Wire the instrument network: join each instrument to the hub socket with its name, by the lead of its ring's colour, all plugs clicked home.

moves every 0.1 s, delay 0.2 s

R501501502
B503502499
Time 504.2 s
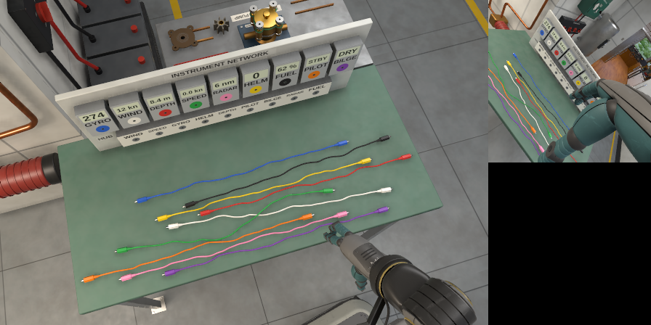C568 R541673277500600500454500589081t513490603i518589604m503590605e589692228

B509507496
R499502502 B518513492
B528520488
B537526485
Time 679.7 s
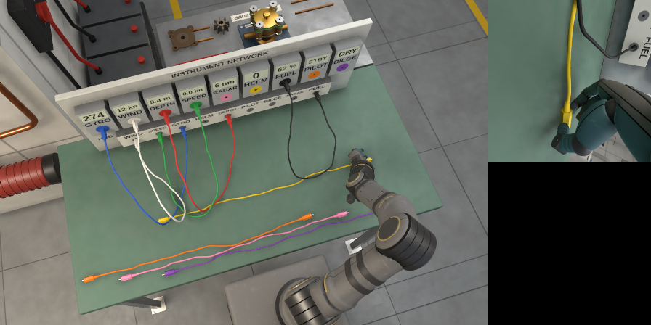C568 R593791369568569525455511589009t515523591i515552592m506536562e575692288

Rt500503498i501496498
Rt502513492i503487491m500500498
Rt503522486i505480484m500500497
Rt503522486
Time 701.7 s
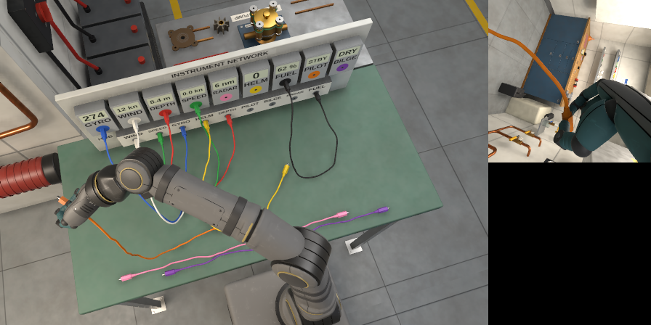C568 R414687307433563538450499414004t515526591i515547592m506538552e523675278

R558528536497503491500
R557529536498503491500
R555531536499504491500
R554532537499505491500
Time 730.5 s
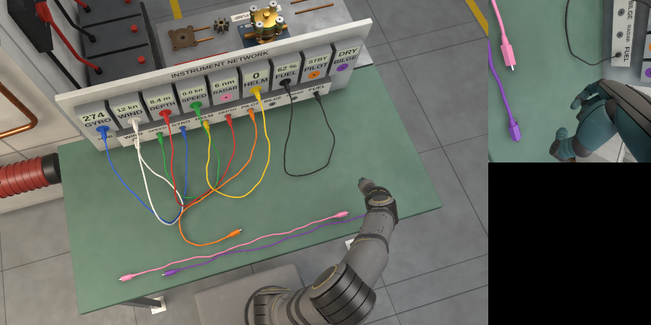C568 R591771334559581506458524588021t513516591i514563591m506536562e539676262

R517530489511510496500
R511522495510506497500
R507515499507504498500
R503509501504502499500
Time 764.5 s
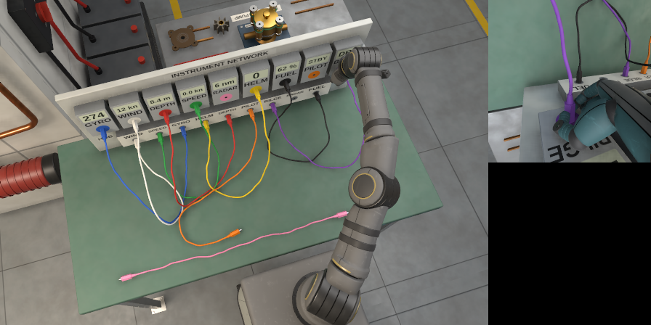C568 R571747424529554579442576469000t521535588i515553592m506538553e569709320

R499498506
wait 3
R499498504t498510494i503484492
R500498501t500501500i500499500
R500498500t500499500i500501500
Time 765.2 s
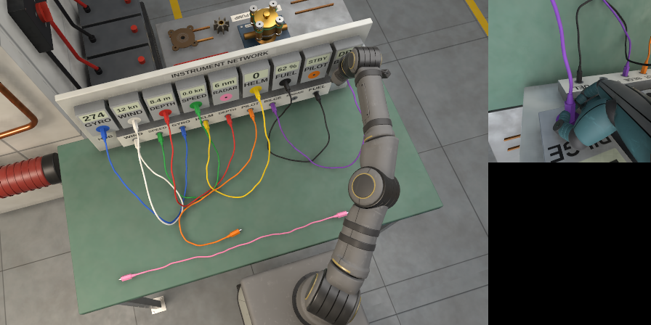C568 R571747424529554579442576469000t522535588i515553593m506538553e569709320

R501499498t500498500i500501500
R500499498t500497500i500501500
Rt500497500i500501499
R498498498t497490501i500505498m500499504
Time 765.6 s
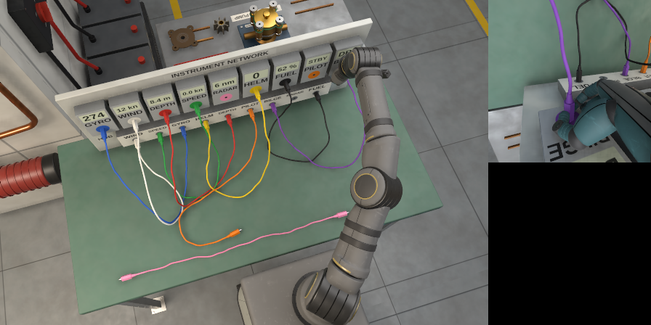C568 R571746424529553580442576470000t522534588i514556593m506538553e570708319

R495496497t495490502m500500505
R490492494t494491502m500500506
R486488492t495495501i500499500m500500505
R486487492i500497500m500500504
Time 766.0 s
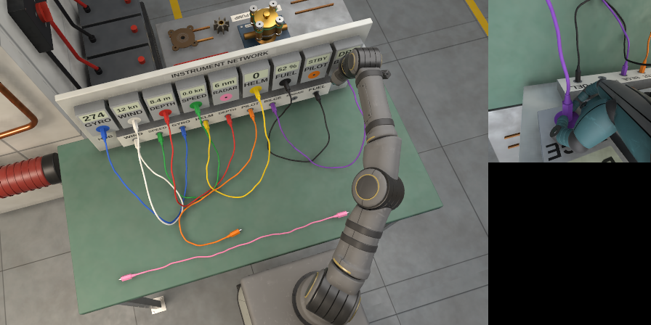C568 R571745424529553580442576471010t520526589i514560592m506537556e570707318

R488489493m500499503
R492494495
hold
Rm500500501
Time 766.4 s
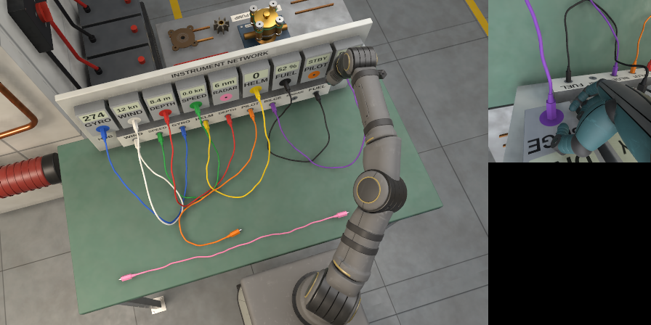C568 R566741421529553580442576471014t515521590i514558592m506537561e570703316

R500500500
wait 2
R499498497499498501500t499495500i499505500
R496494492498496503500
R491488482497493506500
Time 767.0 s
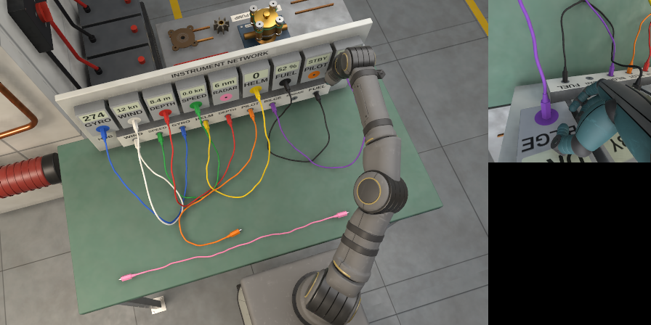C568 R565740421529553580442576471014t515521590i514558591m506536562e569702315

R484484471496490508500
R476484460495486510500
R468486453494484510500
R462490450494484510500e517481468
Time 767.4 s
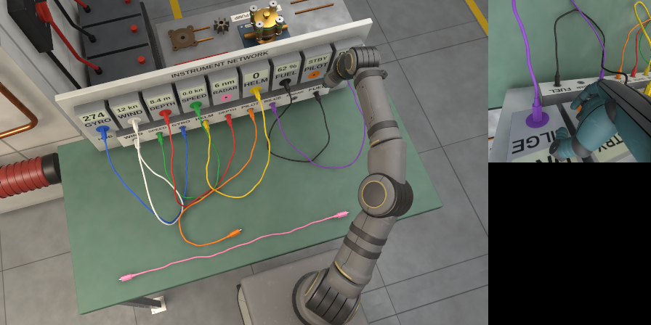C568 R562737416521556580440572465021t514516590i514563592m506536562e572699312

R458494449494484510500
R455498449495484509500
R454501449495484508500
R452504450495485508500
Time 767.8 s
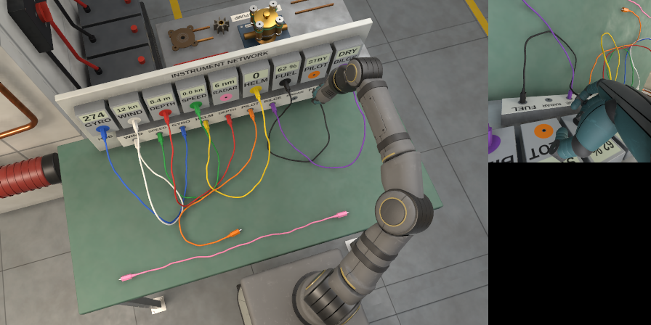C568 R550733400500562578440563450021t514516590i513563592m506536562e577692301

R452506450495485507500
R451508451495486507500
R451509452495486506500
R450510453495486506500
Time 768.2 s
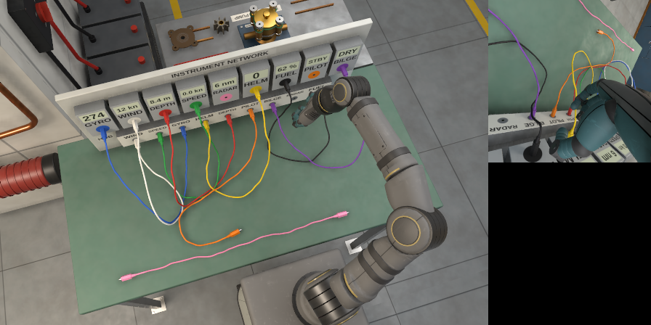C568 R534733383481565573445555437021t514516590i513563592m506536562e580687292

R450511453495486505500
R450512453495486505500
R450513454495487504500
R450514455495487504500
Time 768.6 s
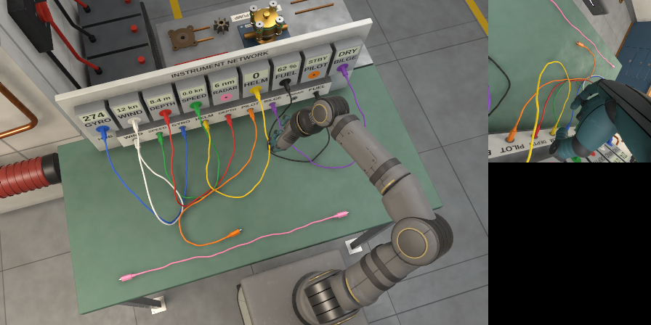C568 R517736367466567566452548426021t514516590i513563592m506536562e581686288

R450514455496487504500
R449515455496487504500
R449516456495487504500e489501515
R449516456495487503500e484500518
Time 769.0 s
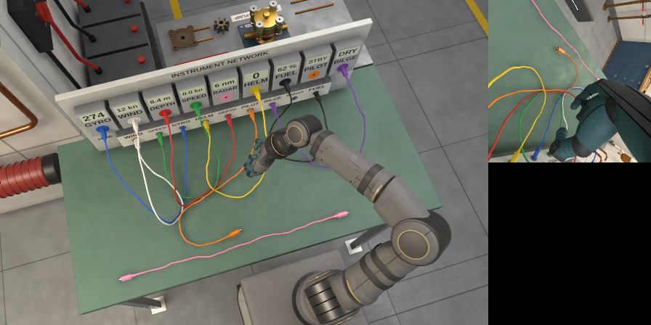C568 R499740351454569556462542417021t514516590i513563592m506536562e580686289

R450517457495487503500e481501520
R449518457496487503500e478502523
R449519458496488503500e474503525
R449519458495488503500e470505527
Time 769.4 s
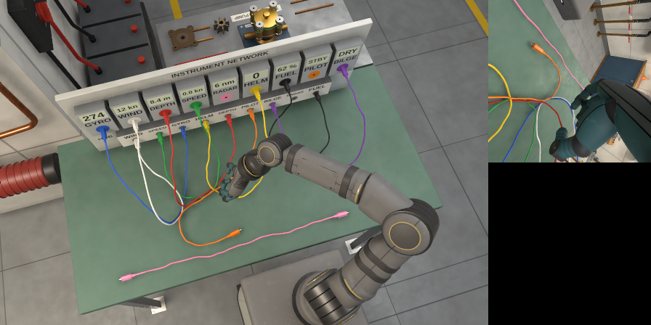C568 R482746336444569545474536411021t514516590i513563592m506536562e575686294

R449520458495488502500
R449521458495488502500
R449521458495488502500
R449522459495488502500
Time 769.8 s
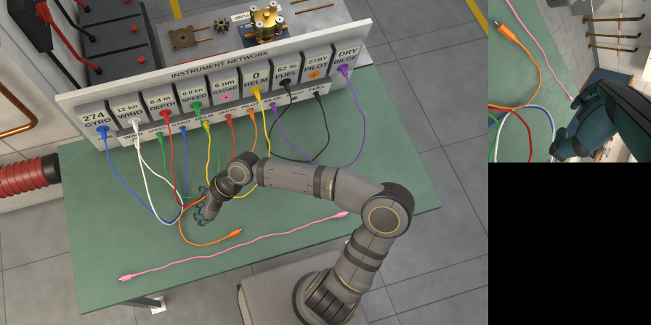C568 R464752322436570533485531406021t514516590i513563592m506536562e566687303

R449524460495489502500
R449526460495489501500
R449527461495489501500
R450529462495488501500
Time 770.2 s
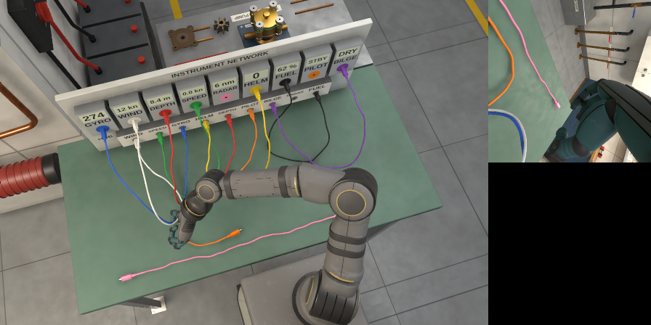C568 R447759307431570519498525403021t514516590i513563592m506536562e551692313

R451531463495488501500
R454535465495488501500
R457538468495488501500
R466538475495489501500
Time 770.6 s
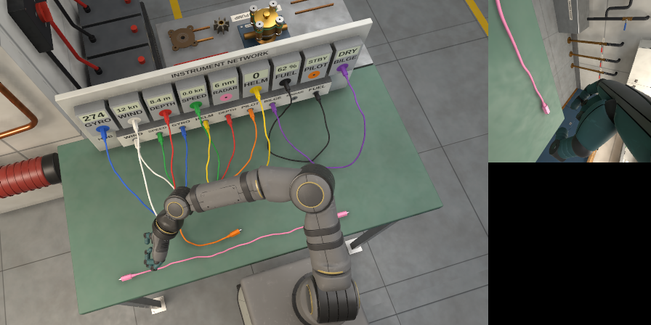C568 R430768294429570506511519403021t514516590i513563592m506536562e532702318

R475534482495491501500
R486527490496493501500
R493519495
R497511499499498500500
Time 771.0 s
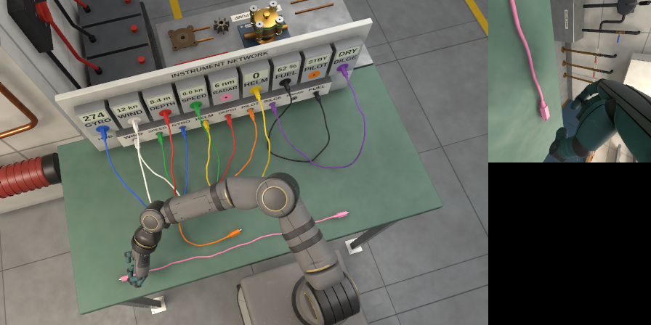C568 R417780284429570492524514404021t514516590i513563592m506536562e516716319

hold
hold
R501501500
hold
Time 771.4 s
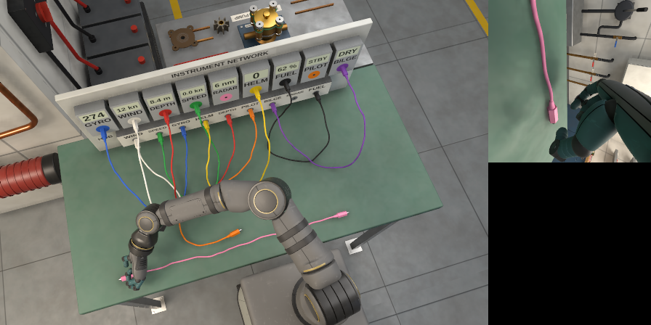C568 R415785283429569488527512405021t514516590i513563592m506536562e513721318

hold
R498504498t500505500i500495500
R496508497
R495512496i501495500
R496514497i501495500
R497514498499501501500i501495500
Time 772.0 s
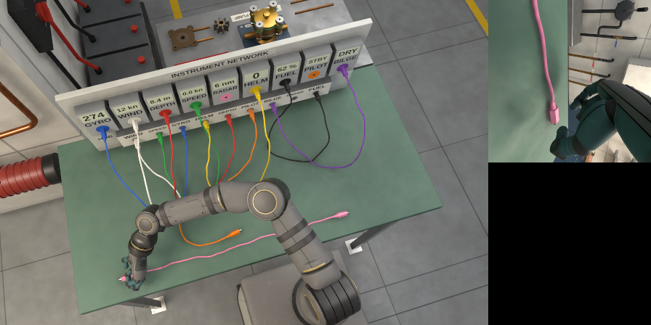C568 R414786282429569488528512405016t514519590i514560592m506536562e512722318

R498513498t500501500i500495500
R499511500t500502500i500495500
R500508500t501503500i501495500
Rt501504500i501495500
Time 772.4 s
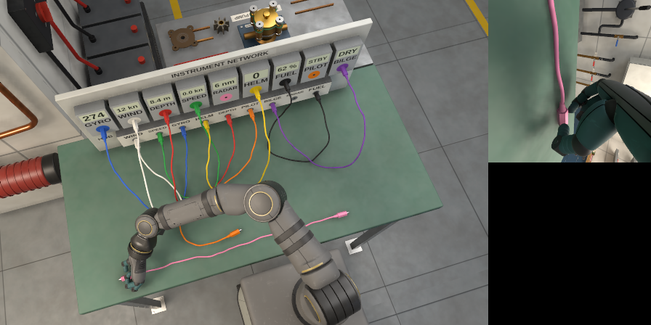C568 R413790281429569488527511404011t514522590i515554592m506536562e510725318

Rt501504500
Rt500504500
Rt501504498i501495497m500500499
Rt502513493i503486491m500500498
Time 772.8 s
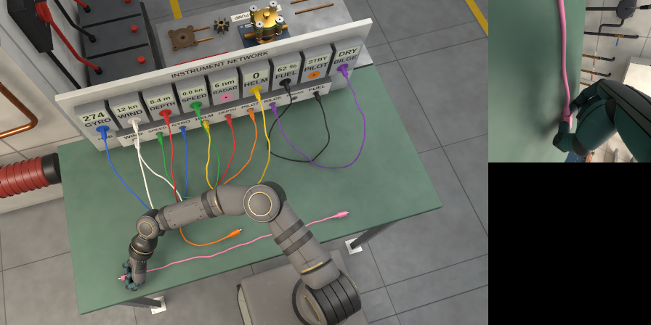C568 R413792281428569488527511404006t515525590i515549592m506536562e510726318

Rt503522486i505479484m500500497
R501500501t503524484i505479483m500500497
R501497501t503525483i505478483m500500497
R502489501500501499500m500500497
